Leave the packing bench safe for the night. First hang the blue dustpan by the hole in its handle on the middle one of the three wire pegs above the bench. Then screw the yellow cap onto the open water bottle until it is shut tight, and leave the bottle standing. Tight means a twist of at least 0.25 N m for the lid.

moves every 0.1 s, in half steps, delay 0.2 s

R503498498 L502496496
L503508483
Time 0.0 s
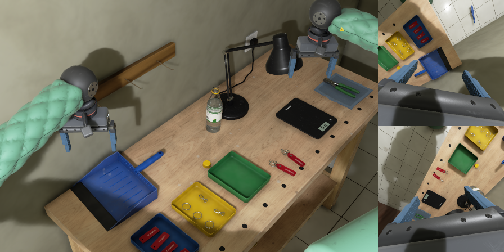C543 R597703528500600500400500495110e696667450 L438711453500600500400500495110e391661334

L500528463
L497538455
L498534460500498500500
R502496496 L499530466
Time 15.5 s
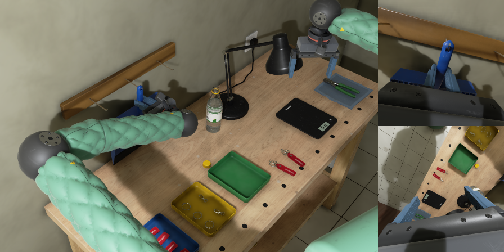C543 R597703528500600500400500495110e696666450 L459741542427510567567499574022e420686418

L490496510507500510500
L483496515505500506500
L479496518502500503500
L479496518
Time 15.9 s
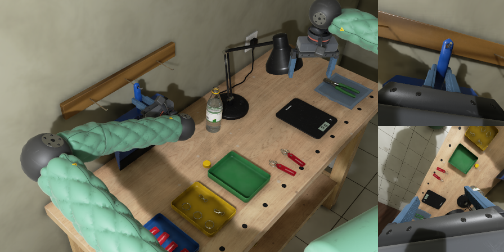C543 R597703528500600500400500495110e696666450 L456741545426500567567500574022e421687420

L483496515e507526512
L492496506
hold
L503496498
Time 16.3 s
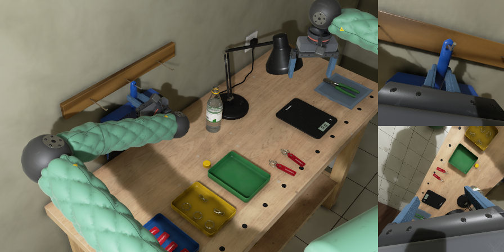C543 R597703529500600500400500495110e696666450 L451741549426499567567500574022e420689419

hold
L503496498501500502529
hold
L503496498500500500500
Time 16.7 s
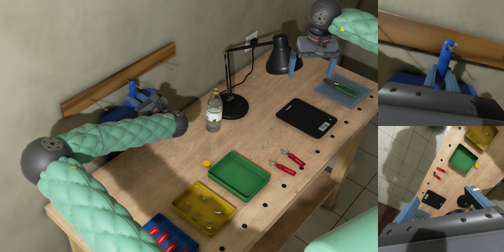C543 R597703528500600500400500495110e696666450 L451741549426499567567500574022e420689419

hold
R504500492 L505496494
R507516475497502500500 L523498478
R511538454491504502500 L544504462499498498500
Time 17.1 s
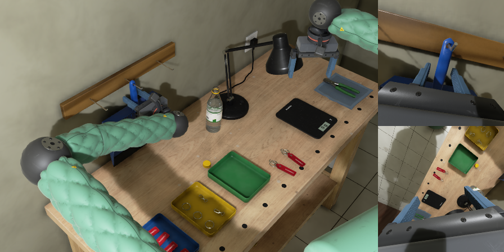C543 R597703528500600500400500495110e696666450 L451741549426499567567500574051e420689419

R514562435476512501500 L560524453487490485500
R510582423457522502497e503554515 L569544452475482469500
R501596427440534507500e495572524 L559554462466472453500
R488602440431544511493e491596529 L543558471460462440500
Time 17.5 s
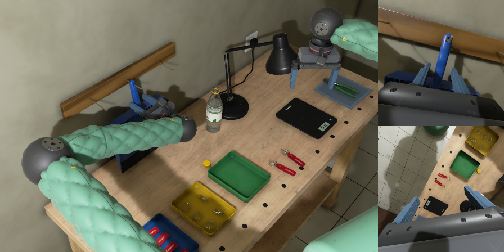C543 R599714517500599487400500502110e702673449 L461745541423510564564499577051e422691422

R474598462430550517500e489608528 L536554478464456435500
R463592483435554523496e491614522 L536550481470452435500e536544538
R455582506440556530500e489622518 L537544483477448435500e532548533
R449574525442558536496e488628514 L540540483486444433503e530554530
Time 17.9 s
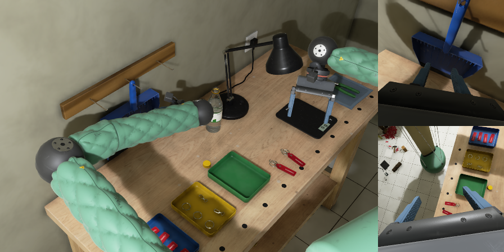C543 R595736507478580445407499536099e703694453 L471758535425558532538499592051e427699428

R442568543448558544500e484630509 L542540486493444433500
R438566558454560546497e481634504 L544538492499444434504
R434562576468564541500 L545536497505442436500
R432564590481568529500 L548536502513438440500
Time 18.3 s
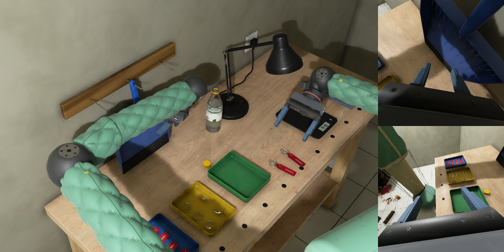C543 R583752514435542437430499572092e703720453 L480768533457590500496498600055e428710429

R435562598492568516500 L551536505517432455500
R436562605498570507500e464560505 L554536505516424471503e512546506
R438556608501570502500e456546510 L557534503510418487500e527534520
R440552611503568500500e446546515 L558530502505414496500e540530528
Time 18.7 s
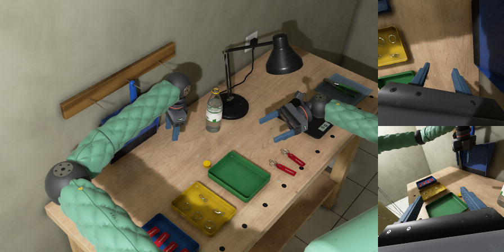C543 R569767534406521473473501596092e701736452 L491776534496600498448499585058e426721426

R443552614503564500500e428546521 L563530498502414499500e543530535
R442548613503556500500e409544528 L565526497500412500500e545528534
R444542603502540499500 L561524495500414500500e545530531
R444536596502528499500 L564528490502414499500e544532530
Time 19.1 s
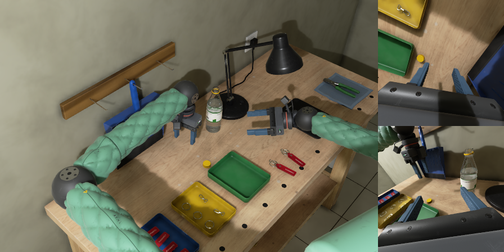C543 R555779558404521519519500598092e689744455 L503784535500600501407499537058e431726430

R452526573502518499500 L564542485502418499500e546540528
R463518547 L565554484500428500500e546544526
R485504523 L545556487500454500500
R498498507501502502500 L524550492500478500500
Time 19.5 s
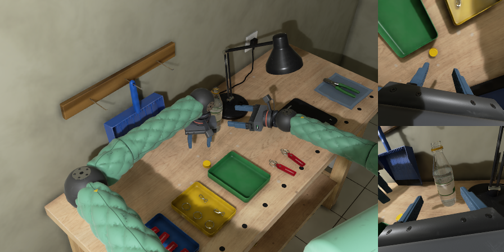C543 R544788577409521535536500593092e671748460 L517793533500600501403500475058e438733434

L508528497500492500500
hold
hold
R500496497 L500496497
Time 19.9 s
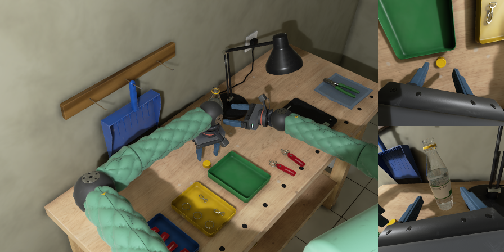C543 R542788579409520536537500593092e669749460 L522802532500600500409500459058e439737435

hold
hold
hold
hold
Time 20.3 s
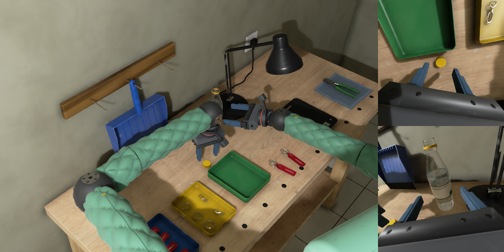C543 R542788579409520536537500593092e669749460 L521802532500600500409500459058e439737435

R505494496
R505490496
hold
R502494496
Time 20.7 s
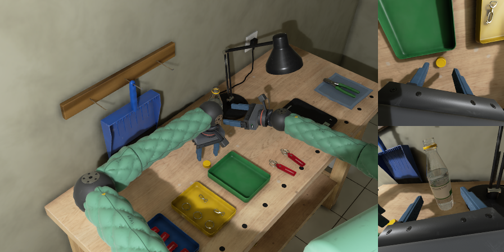C543 R543788579409520536537500593092e670749460 L521802532500600500409500459058e439737435

hold
hold
hold
hold
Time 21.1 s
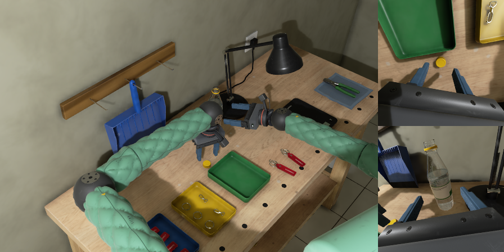C543 R543788579409520536537500593092e670749460 L521802532500600500409500459058e439737435

hold
hold
hold
hold
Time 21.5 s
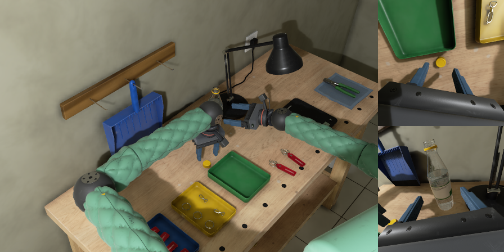C543 R543788579409520536537500593092e670749460 L521802532500600500409500459058e439737435

hold
hold
hold
hold
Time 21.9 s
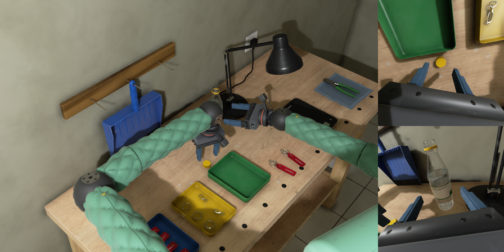C543 R543788579409520536537500593092e670749460 L521802532500600500409500459058e439737435

hold
hold
hold
hold
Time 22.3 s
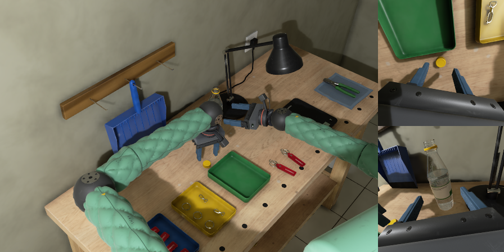C543 R543788579409520536537500593092e670749460 L521802532500600500409500459058e439737435

hold
hold
hold
hold
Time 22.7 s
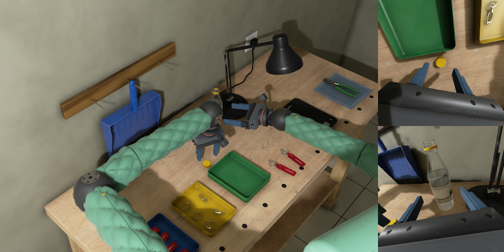C543 R543788579409520536537500593092e670749460 L521802532500600500409500459058e439737435

hold
hold
hold
hold
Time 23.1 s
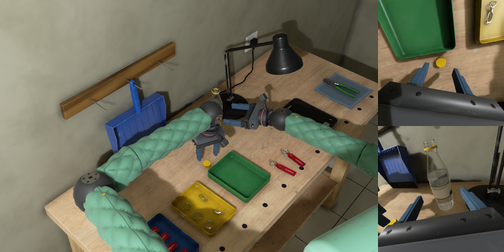C543 R543788579409520536537500593092e670749460 L521802532500600500409500459058e439737435

hold
hold
hold
hold
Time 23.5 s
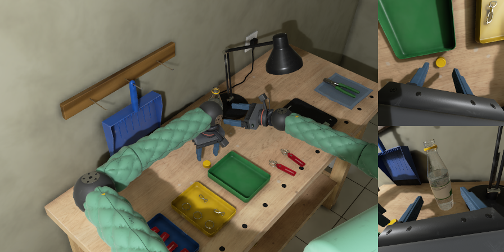C543 R543788579409520536537500593092e670749460 L521802532500600500409500459058e439737435

hold
hold
hold
hold
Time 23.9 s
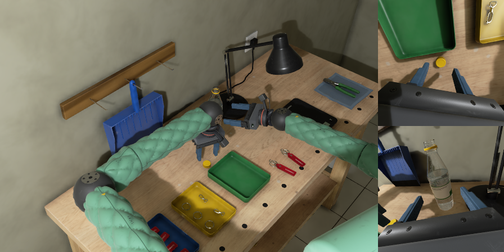C543 R543788579409520536537500593092e670749460 L521802532500600500409500459058e439737435

hold
hold
hold
hold
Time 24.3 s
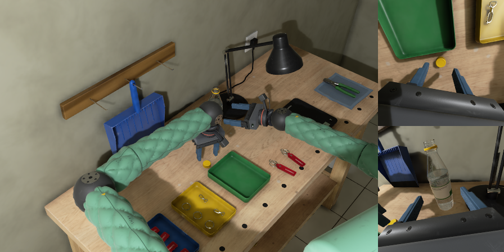C543 R543788579409520536537500593092e670749460 L521802532500600500409500459058e439737435

hold
hold
hold
hold
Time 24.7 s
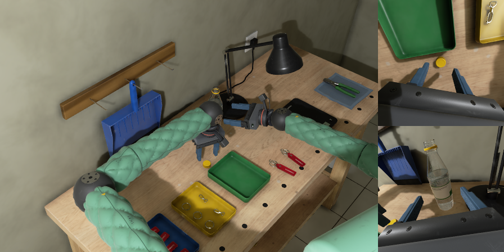C543 R543788579409520536537500593092e670749460 L521802532500600500409500459058e439737435

hold
hold
hold
hold
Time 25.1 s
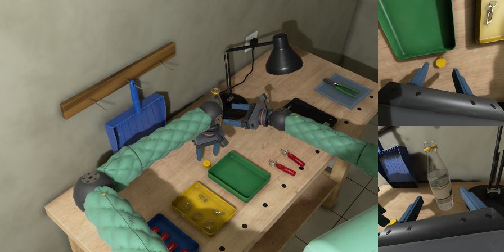C543 R543788579409520536537500593092e670749460 L521802532500600500409500459058e439737435

hold
hold
hold
hold
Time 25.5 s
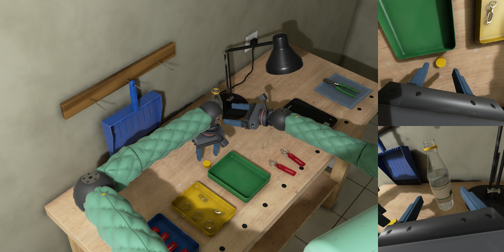C543 R543788579409520536537500593092e670749460 L521802532500600500409500459058e439737435

hold
hold
hold
hold
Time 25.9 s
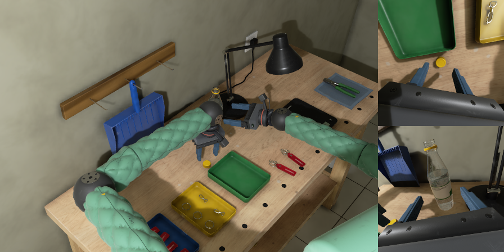C543 R543788579409520536537500593092e670749460 L521802532500600500409500459058e439737435

hold
hold
hold
hold
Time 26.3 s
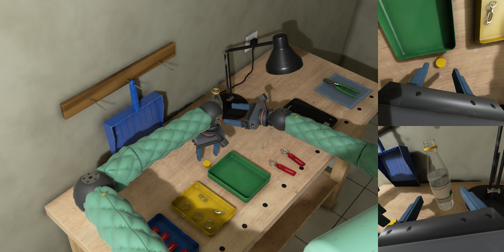C543 R543788579409520536537500593092e670749460 L521802532500600500409500459058e439737435

hold
R478500507 L503520498
R453504517500500500497 L503542498500500500495
R437508522 L502550499
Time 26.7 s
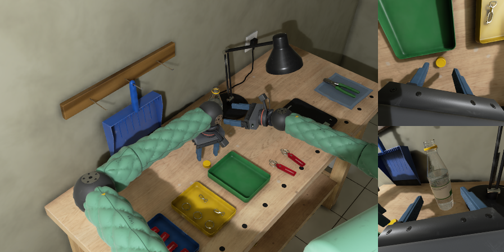C543 R542788579409520536537500593092e667749460 L521802532500600500409500459058e439738434

R436508525500502497495 L502540499502498499500
R441506521 L503520498
R453502517500502500496 L504504495500500500495
R476500508
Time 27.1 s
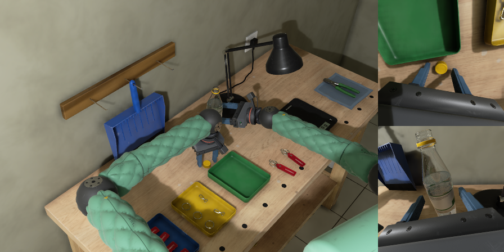C543 R528790585409521536537500593085e649750463 L521812532500600500409500459053e441742434

hold
L504496499
R503496498500500500495 L503498498500500500495
L502498499e516500511
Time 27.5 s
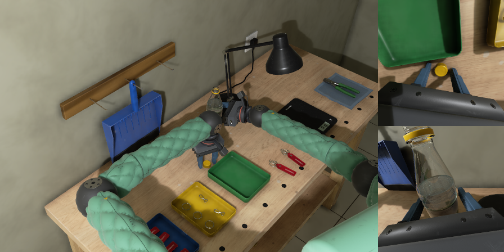C543 R523791586409521537538500593081e644751463 L522813532500600500409500459048e441742434

R503494498502500499495 L499496498500500500495
hold
R502494496500500500495 L503496498500500500495
hold
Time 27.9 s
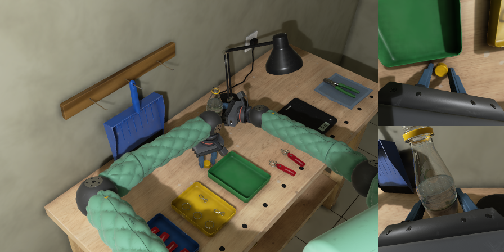C543 R523791587409521537538500593071e644750463 L521813532500600500409500459038e441741434

R503494498500500500495 L503496498501500502495
hold
R503494498500500500495 L502496499500500500500
hold
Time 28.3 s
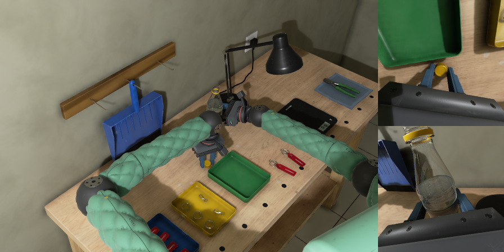C543 R523791587409522537537500593063e643750463 L522813532500600500409500459031e441741434

R502496496501500502495 L500496497500500500495
L502496496
R502496496500500500495
hold
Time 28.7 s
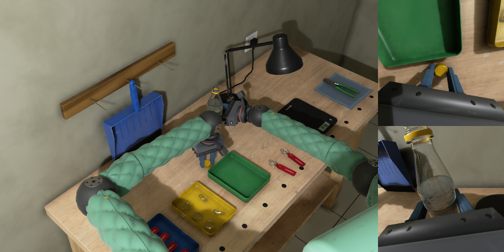C543 R523791587409521537537500593059e643751463 L521813532500600500409500459031e441741434

R504496495502500499505
hold
R503496498500500500500
hold
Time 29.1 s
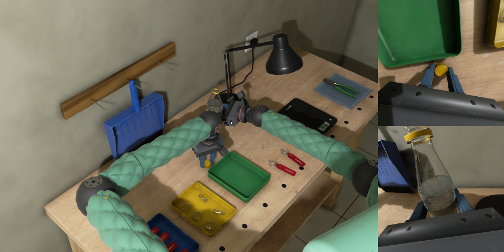C543 R523791586409521537537500593058e644751463 L522813532500600500409500459031e441741434

hold
hold
hold
hold
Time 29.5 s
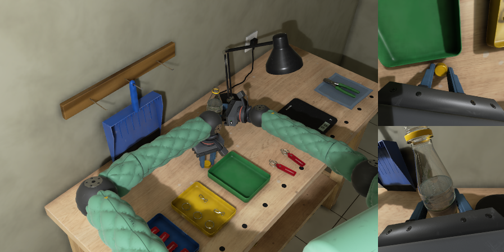C543 R523791587409521536537500593058e643751463 L522813532500600500409500459031e441741434

hold
L502468503
L503438510
L502410523500494500500
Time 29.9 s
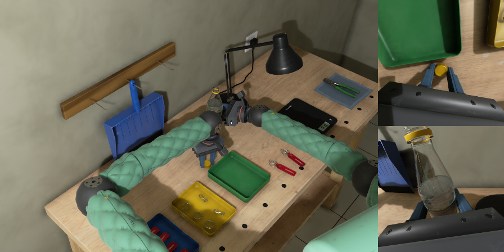C543 R523791587409521536537500593058e643751463 L522812532500600500409500459031e441741434

L503394538500482500500e535462534
L505384551500456500500e545454541
L507388560501430502500e554456542
L509394566500414500500
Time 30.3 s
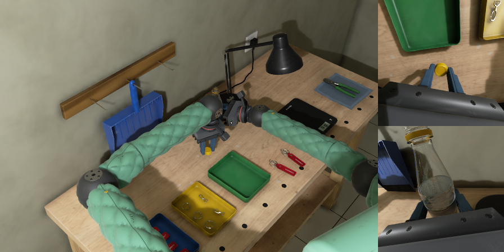C543 R523791587409521536537500593058e643751463 L522795537500600500412501453031e442734437

L509394570500406500500
L512400573501402502500
L514404577501402502500e600452555
L518410581501408502500e615446554
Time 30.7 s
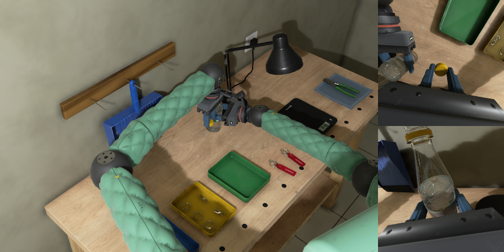C543 R523791587409521537537500593058e643751463 L523769554500600500464500407031e457722448

L520418585501416502500e632448551
L525444581501440502500
L526474573503466500500
L522502556503482500500
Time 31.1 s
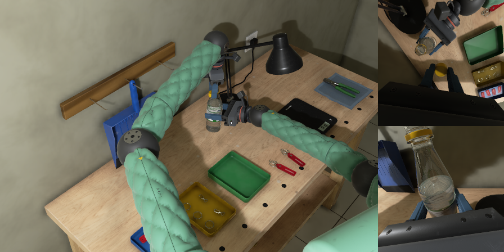C543 R523791587409521537537500593058e643751463 L526751573501600499529499404031e479710458

L512530526
L505540506
R499496496 L499524498501500502500
hold
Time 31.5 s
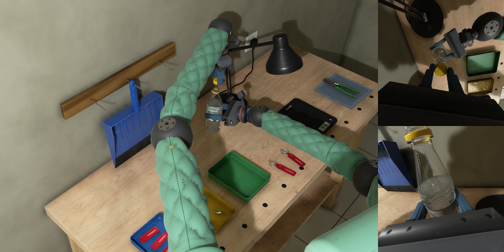C543 R523791587409521536537500593058e644751463 L530754583500600500540499408031e492710461

R502496496
L504498495
L504498495
R505496496
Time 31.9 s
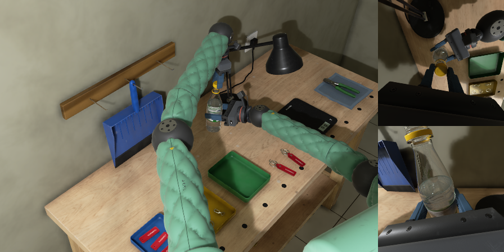C543 R523791587409521537537500593058e644751463 L530756584500600500540500409031e493710461

hold
hold
R502496496 L501498494500500500490
L499502496
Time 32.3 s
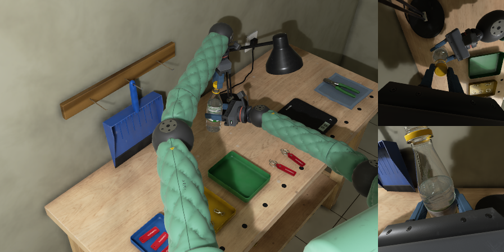C543 R523791587409521537537500593058e644751463 L530756584500600500540500409031e492711461

L499506496
L499506496
L501506494
L502506496
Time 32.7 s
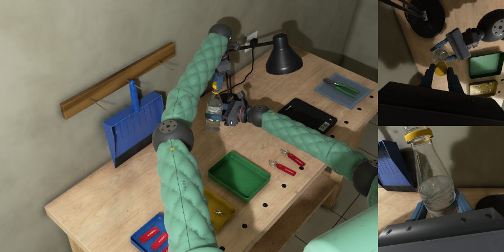C543 R523791587409521537537500593058e644751463 L530757584500600500540500409030e492711461

L502508496
L502508493
L502506493
L501506494
